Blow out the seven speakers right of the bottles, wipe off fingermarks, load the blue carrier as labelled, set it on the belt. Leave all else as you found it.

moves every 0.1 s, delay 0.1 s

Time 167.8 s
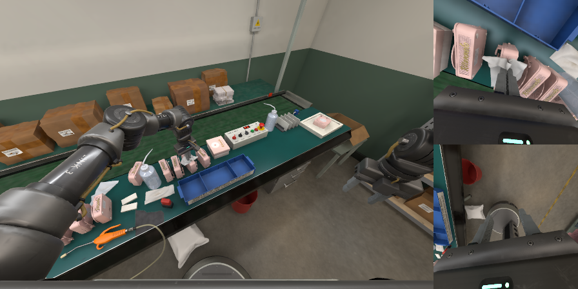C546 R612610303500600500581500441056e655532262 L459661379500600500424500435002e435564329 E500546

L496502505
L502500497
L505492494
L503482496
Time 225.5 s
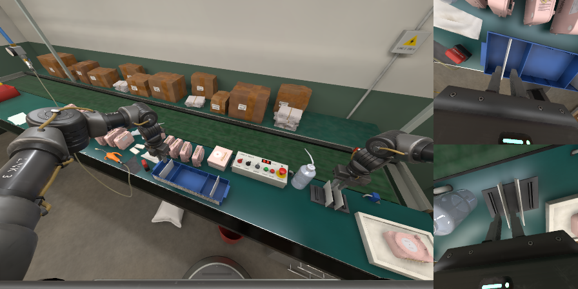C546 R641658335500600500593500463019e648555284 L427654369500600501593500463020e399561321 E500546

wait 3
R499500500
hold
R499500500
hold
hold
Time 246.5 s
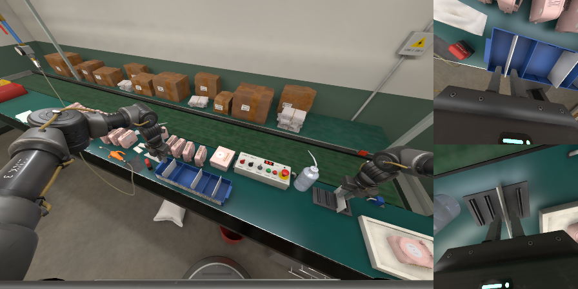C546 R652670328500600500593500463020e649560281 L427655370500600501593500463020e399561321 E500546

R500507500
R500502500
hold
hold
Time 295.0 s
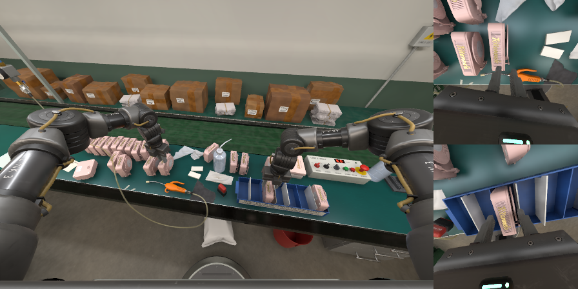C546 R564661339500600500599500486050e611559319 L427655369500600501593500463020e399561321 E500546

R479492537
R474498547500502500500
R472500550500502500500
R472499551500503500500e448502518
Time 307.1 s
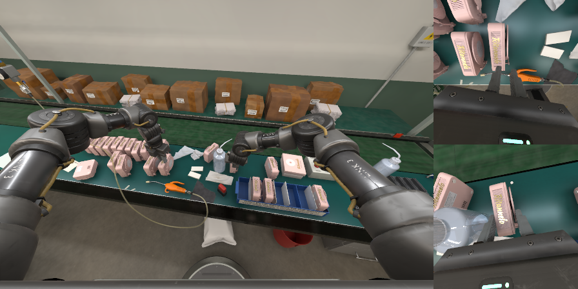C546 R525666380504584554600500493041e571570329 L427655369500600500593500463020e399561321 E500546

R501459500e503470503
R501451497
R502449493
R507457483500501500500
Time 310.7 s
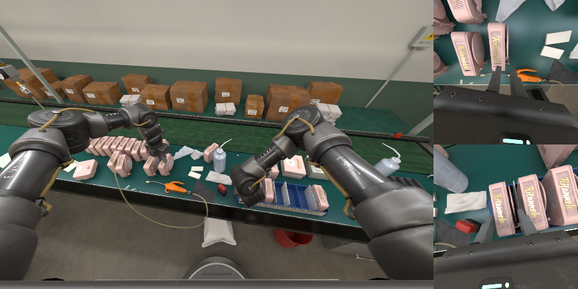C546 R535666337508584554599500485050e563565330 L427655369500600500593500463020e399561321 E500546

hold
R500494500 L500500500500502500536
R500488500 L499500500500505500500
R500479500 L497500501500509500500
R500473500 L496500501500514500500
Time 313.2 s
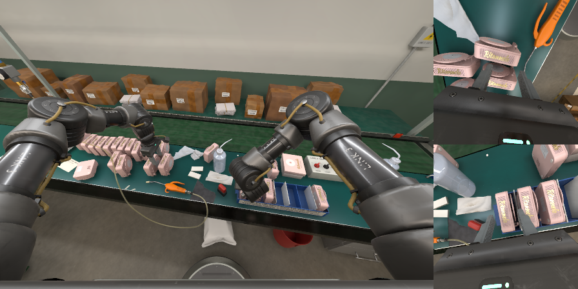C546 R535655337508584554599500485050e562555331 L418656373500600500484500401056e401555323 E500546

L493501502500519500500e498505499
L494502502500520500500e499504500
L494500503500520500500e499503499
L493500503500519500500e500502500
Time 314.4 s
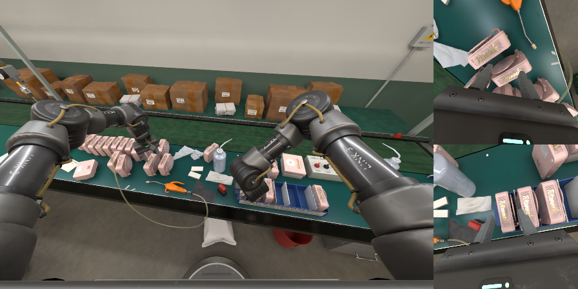C546 R535654337508584554599500485050e562555331 L411657376500600500416500446056e401557322 E500546

L495500502500519500500
L496500502501519500500e498502500
L496500502501519500500e498503499
L496501501500519500500e500504499
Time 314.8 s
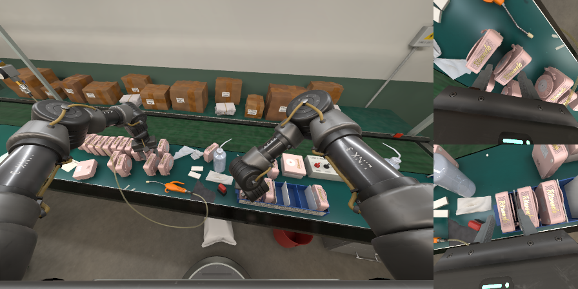C546 R535654337508584554599500485050e562554330 L409657377500600500404500471056e401558322 E500546

L496500501500520500500e501501500
L497501501500519500500e501500501
L498500501500518500500e500502499
L498501501500516500500
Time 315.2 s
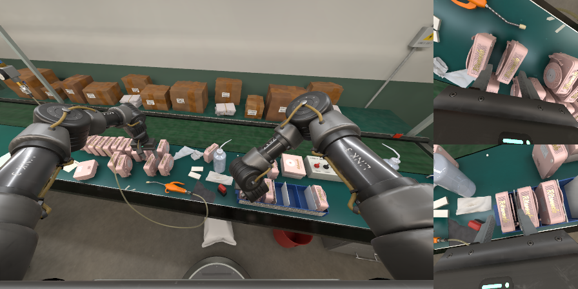C546 R535655337508584554599500485050e562555330 L407658377500600500400500498056e401559322 E500546

L495501502500511500500
L494502502500505500500
L496502501500502500500
hold
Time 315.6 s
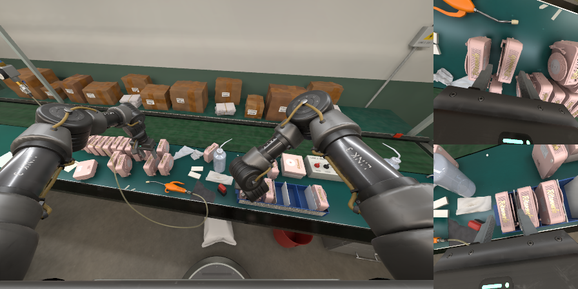C546 R535654337508584554599500485050e562554331 L405658378500600500401500514056e401560322 E500546

hold
L500499500
hold
L500502500
L500508499
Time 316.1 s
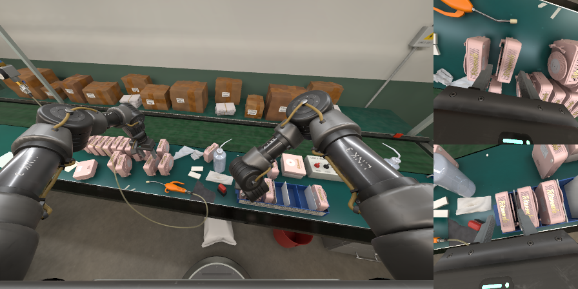C546 R535654337508584554599500485050e562554331 L405658378500600500401500515056e401560322 E500546

L500514499
L500519500
L500519500
L500517500
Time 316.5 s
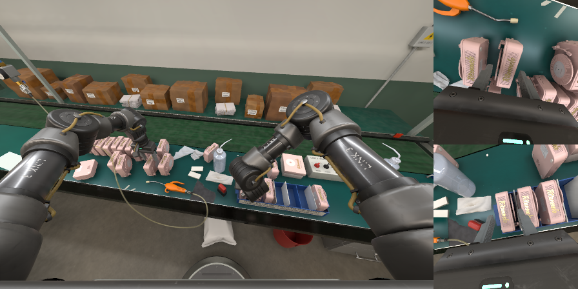C546 R535654337508584554599500485050e562554331 L405664378500600500401500514056e403564323 E500546

L500512499
hold
hold
hold
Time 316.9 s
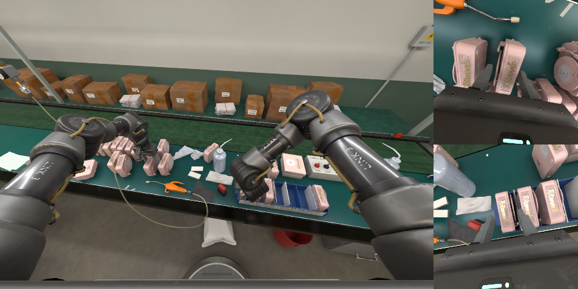C546 R535654337508584554599500485050e562554331 L405668378500600500401500515056e405568323 E500546

L500500500500500500494
hold
L500500500500500500494
hold
L500499500500500500494
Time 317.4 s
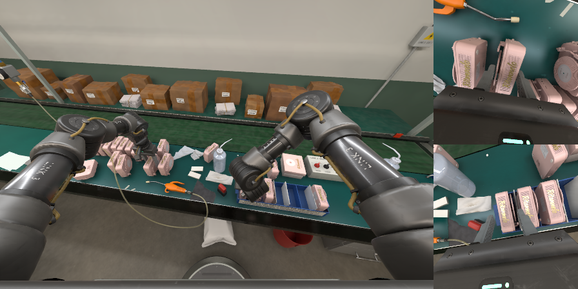C546 R535654337508584554599500485050e562554330 L405668378500600500401500514045e405568323 E500546

hold
L500500500500500500494
hold
hold
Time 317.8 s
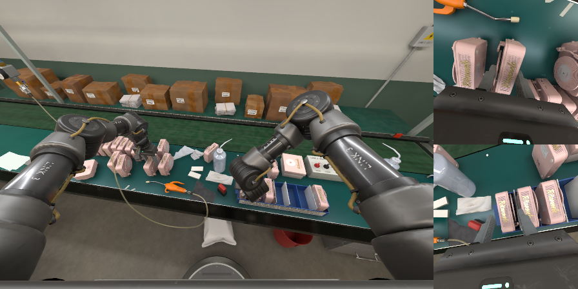C546 R535654337508584554599500485050e562554331 L405668378500600500401500515041e405568323 E500546

hold
L500493500
L500485500
L500471500
L500459500
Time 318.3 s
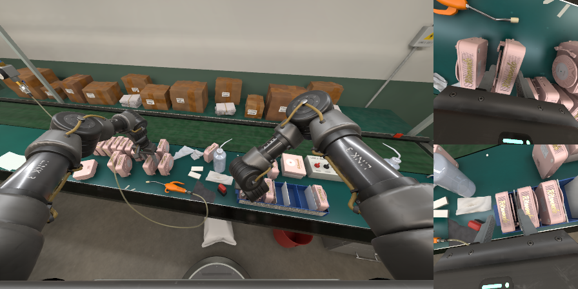C546 R535654337508584554599500485050e562554330 L405665378500600500401500514041e404566322 E500546

L500448500
L500443499
L501442499
L501442499
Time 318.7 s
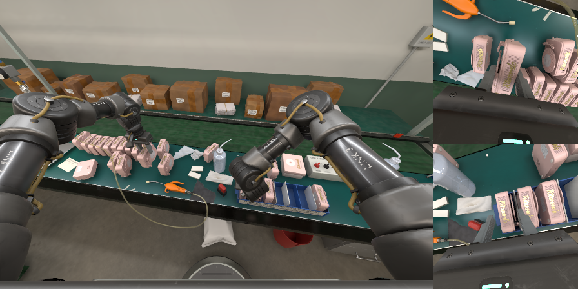C546 R535654337508584554599500485050e562554330 L405644378500600501401500514041e398552321 E500546

L501442500
L500442500
L500447499
L500452499
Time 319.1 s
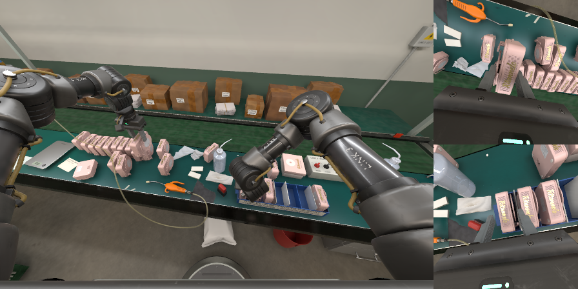C546 R535654337508584554599500485050e562554330 L405621378500600500401500514041e396537319 E500546

L500466499
L500478500
L500490500
L500496501
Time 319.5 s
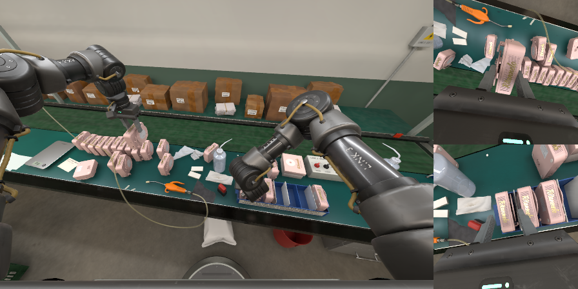C546 R535654337508584554599500485050e562554331 L405608378500600500401500514041e397528318 E500546

hold
hold
hold
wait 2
B500500494
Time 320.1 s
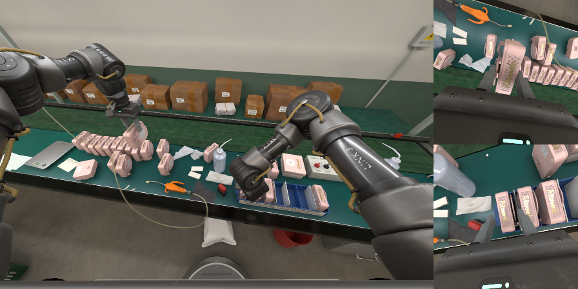C546 R535654337508584554599500485050e562554331 L405608378500600500401500514041e398528318 E500546

B500500485
B500500473
R502500500 L503498500 B500500463
L504498501 B500500453
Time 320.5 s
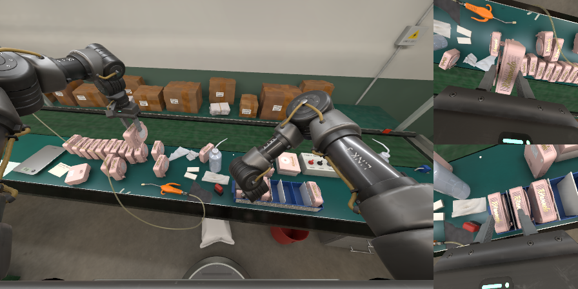C546 R535654337508584554599500485050e561554331 L405608378501600500401501514041e397528316 E500546

R502500499 B500500444
L502499500 B500500437
B500500430
B500500425
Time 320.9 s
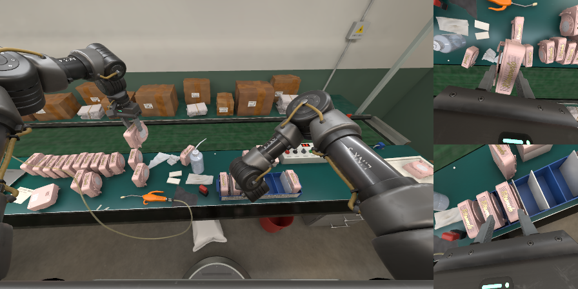C546 R535654337508584554599500485050e560554332 L405608378500600500401500514041e396528315 E500546

B500500422
R502500500 B500500420
L501499500 B500500420
B500500422
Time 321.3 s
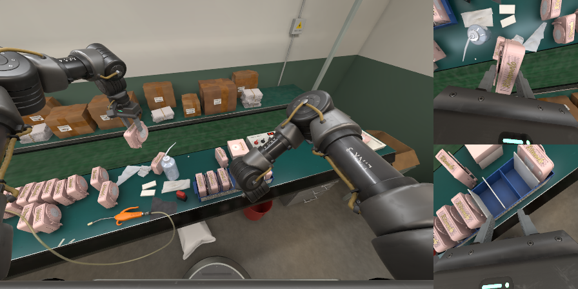C546 R535654337508584554599500485050e559554332 L405608378500600500401500514041e395528314 E500546

R500499499 B500500425
B500500428
B500500434
B500500441
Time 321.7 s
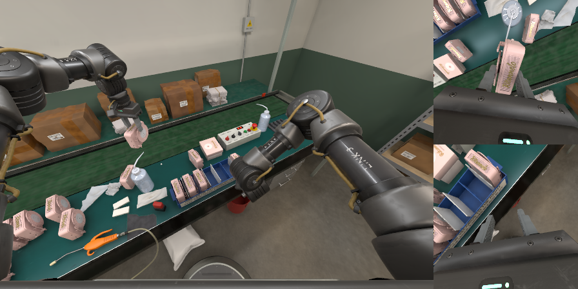C546 R535654337508584554599500485050e560554332 L406608378500600500401500514041e396528315 E500546

L499499498 B500500450
B500500458
R498500499 B500500469
L498499499 B500500479
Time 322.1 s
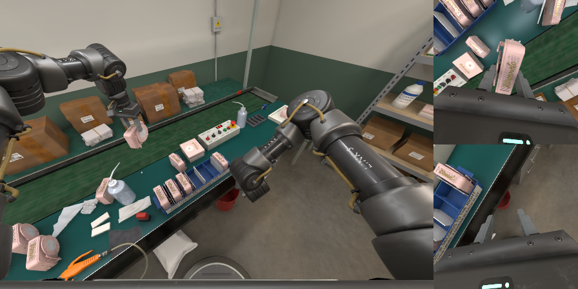C546 R535654337508584554599500485050e561554331 L405608378500600500401500514041e396528316 E500546

B500500491
R499499500 L498499499
hold
hold
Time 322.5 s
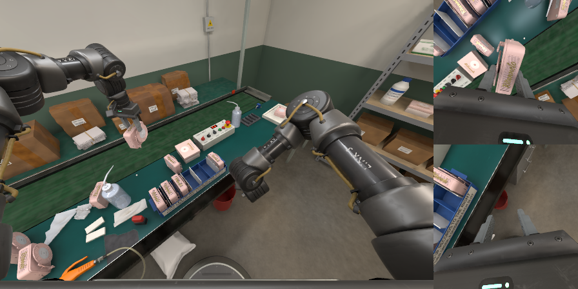C546 R535654337508584554599500485050e562555330 L405608378500600500401500514041e398528318 E500546

R500500500
hold
hold
hold
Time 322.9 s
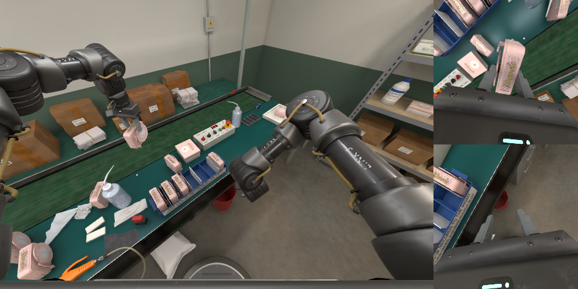C546 R535654337508584554599500485050e562554330 L405608378500600500401500514041e397528317 E500546

hold
L506502497500498500500
L513506495500495500500
L525512490500490500500e496500498
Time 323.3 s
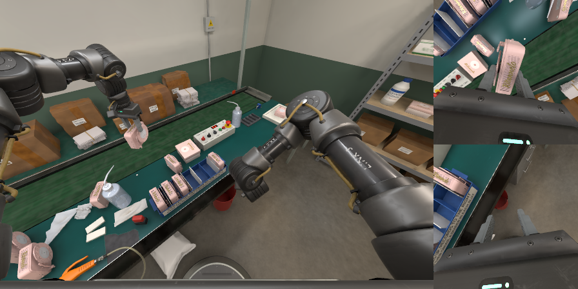C546 R535654337508584554599500485050e562554330 L407609377500600500401500513041e398528317 E500546

L535518485500485500500e497504500
L543523481500482500500e498510502
L547525479500480500500e503511504
L549525479500480499500e509508506
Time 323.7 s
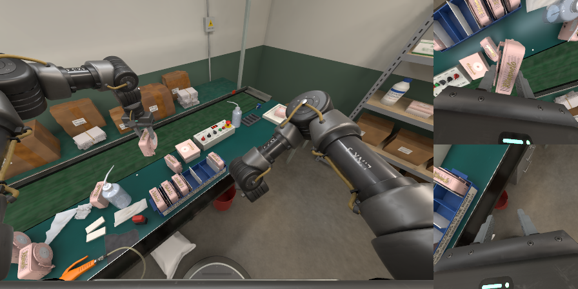C546 R535654337508584554599500485050e562555331 L421617372500600500400500491041e396530318 E500546

L549526479499480499500
L549525479499480500500
L548525479500479500500
L549526479500479500500
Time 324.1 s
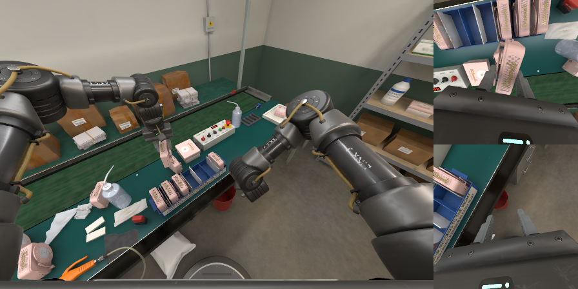C546 R535654337508584554599500485050e562554331 L441627363500600500407500464041e401535321 E500546

L547525480500480500500
L541522483500482500500
L533519486500484499500
L522517490500489499500
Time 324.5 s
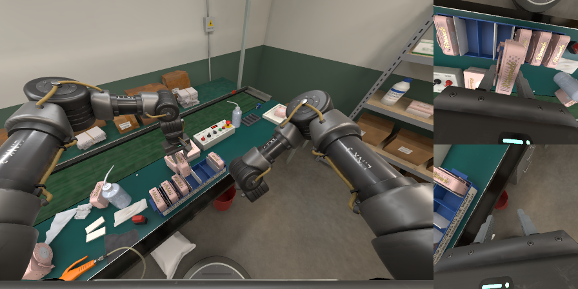C546 R535654337508584554599500485050e562554330 L459637356500600500420500440041e411544325 E500546

L513513494
L505507498
hold
hold
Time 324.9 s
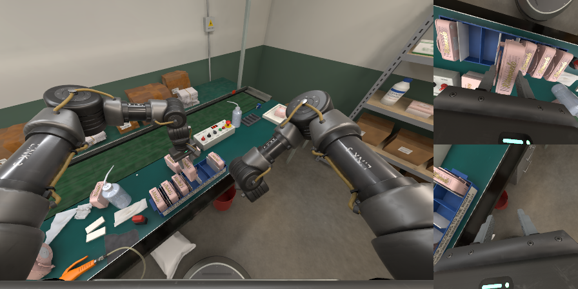C546 R535654337508584554599500485050e562554330 L464642354500600500424500435041e415549327 E500546

L500499499
hold
L500502499
L500508499
L501518499
L501528499e506516502
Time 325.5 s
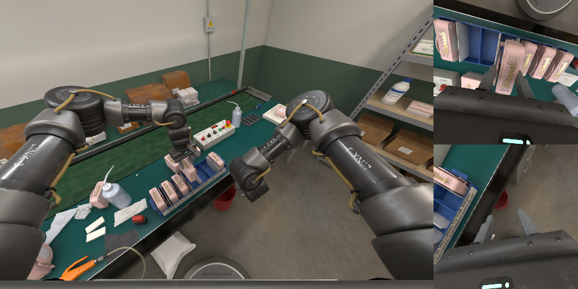C546 R535654337508584554599500485050e562554331 L464644354500600500424500435041e415550327 E500546

L501536500
L500539500
L500536500
L499527500
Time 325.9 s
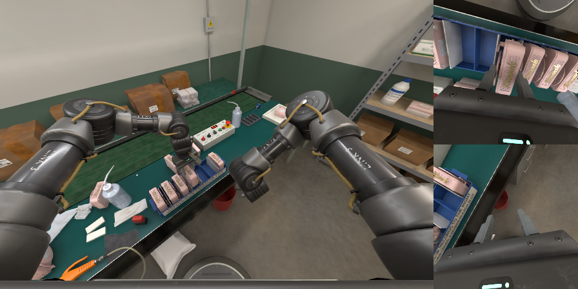C546 R535654337508584554599500485050e562555330 L464657354500600500424500435041e417559327 E500546

L500518499
L500513499
L500508500
L500503500
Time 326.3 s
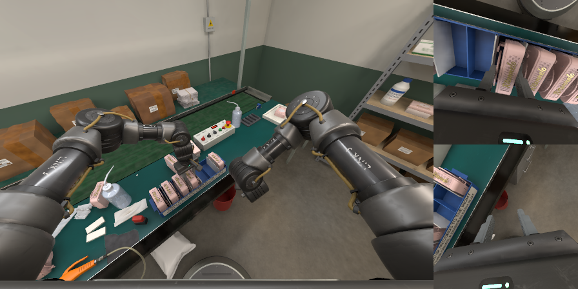C546 R535654337508584554599500485050e562555330 L464667354500600500424500435041e419566327 E500546

L500501500500500500510
L500501499500500500509
hold
L500500500
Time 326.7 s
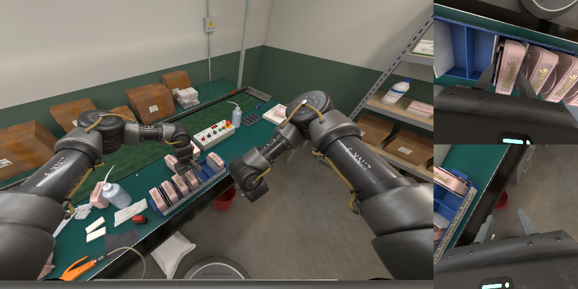C546 R535654337508584554599500485050e562555331 L464668354501600500424500435051e419566327 E500546

hold
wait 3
L500493500
L500484500
L500470500
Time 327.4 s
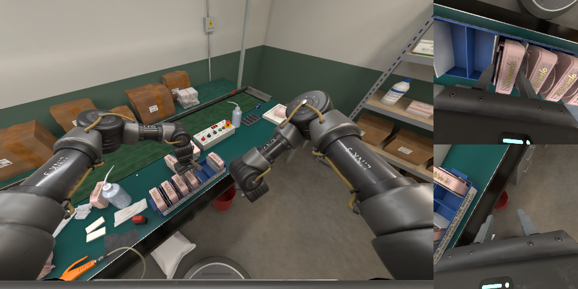C546 R535654337508584554599500485050e562555330 L464666354500600500424500435050e419566327 E500546

L500457500
L501447500e493462502
L499444499
L492447498e489456496
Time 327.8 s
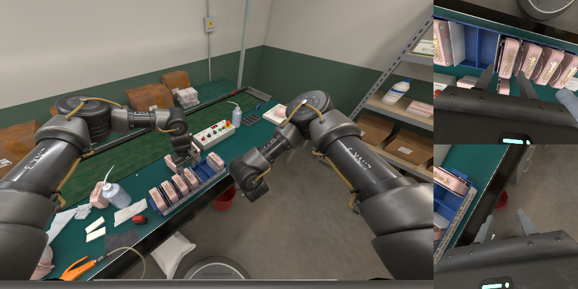C546 R535654337508584554599500485050e562554331 L464648354501600501424501435050e416555327 E500546

L483454496499501500506e484458493
L467469494497504500500e471470489
L454483491496507499500e459482485
L445495489496508499500
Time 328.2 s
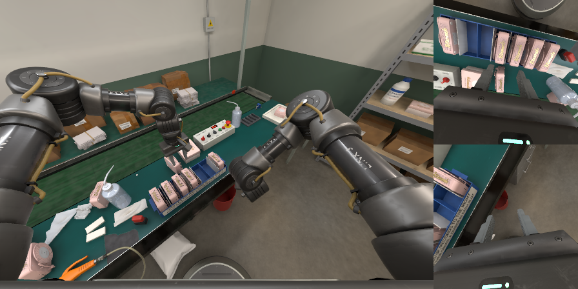C546 R534654337508584554599500485050e562554331 L454632352501600499422500438056e408539324 E500546

L442498489496508498500
L442500489496508498500
L441500488496508499500
L441500488497508499500
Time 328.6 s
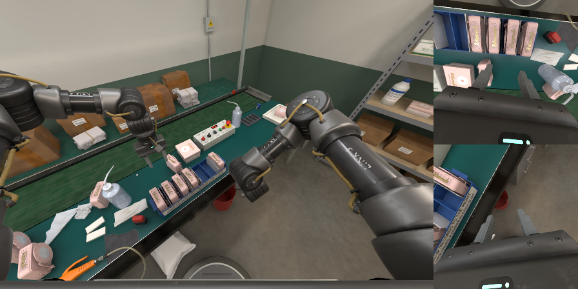C546 R535654337508584554599500485050e562555330 L432631347503600493415499447056e390537316 E500546

L442500489497507499500
L443500489497507498500e469496475
L442500489496508499500
L442500489496508499500
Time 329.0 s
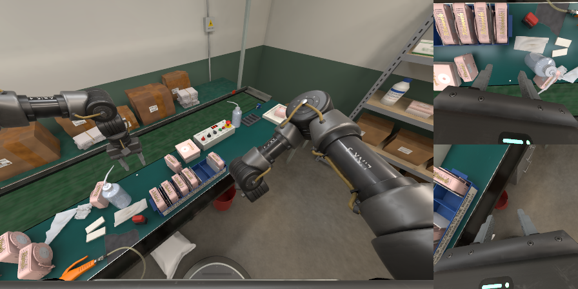C546 R535654337508584554599500485050e562555331 L408631342505599488410499457056e375537306 E500546

L443499489497508499500
L441500488497508499500
L442500489497508499500
L442500489496508499500
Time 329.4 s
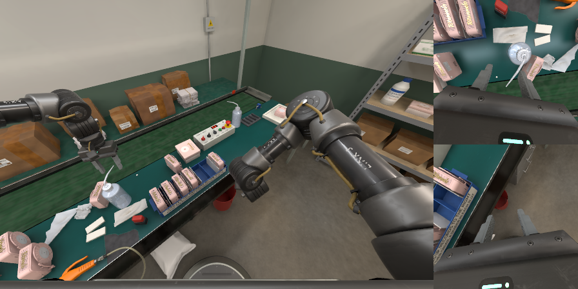C546 R535654337508584554599500485050e562554331 L384631338505598483406499467056e366537297 E500546

L443501489496508499500e494498492
L446505489497508499500
L452513491497507499500
L466528494498505499500
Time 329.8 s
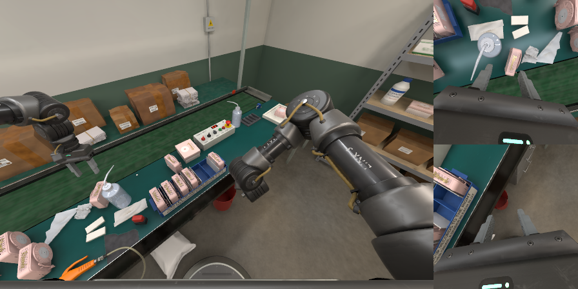C546 R535654337508584554599500485050e562554331 L361632333505597478403500478056e363537293 E500546

L480543497e501532507
L492550499e501538507
L498548499500500501500e503538507
L500536500
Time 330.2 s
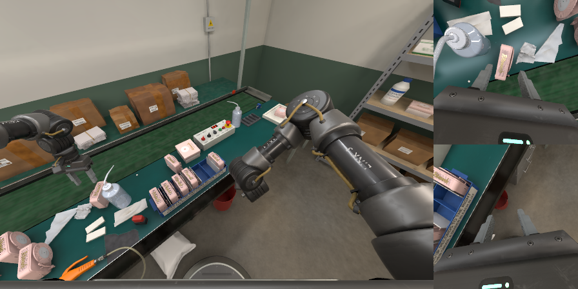C546 R535654337508584554599500485050e562554330 L354649331505597476402501481056e364548296 E500546

L500523500
L501510500
hold
hold
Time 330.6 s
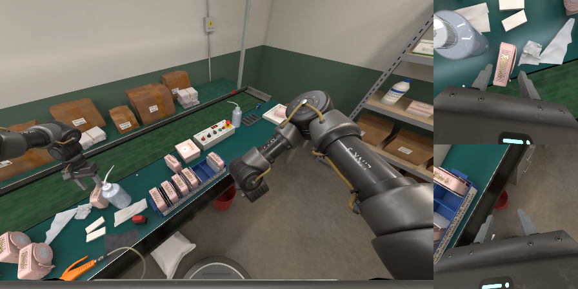C546 R535654337508584554599500485050e562555331 L354658332505597476402500481056e366557298 E500546

hold
L500505498
L501511496
L501517495e499515497
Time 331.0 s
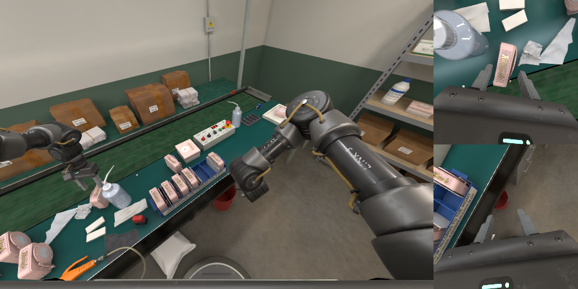C546 R535654337508584554599500485050e562555331 L354659331505597476402500481056e365557298 E500546

L501519495e499517497
L500518495e500516497
L500514496
L501508497
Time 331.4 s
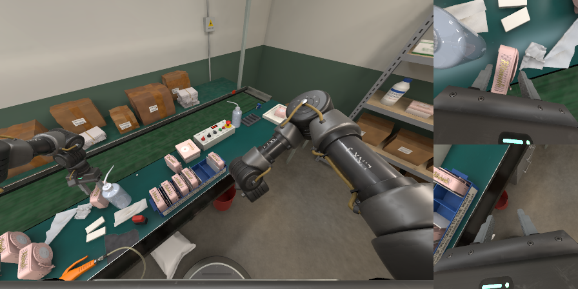C546 R535654337508584554599500485050e562555331 L354666329505597476402500481056e365563297 E500546

L501503499
hold
L500500500500500500494
hold
hold
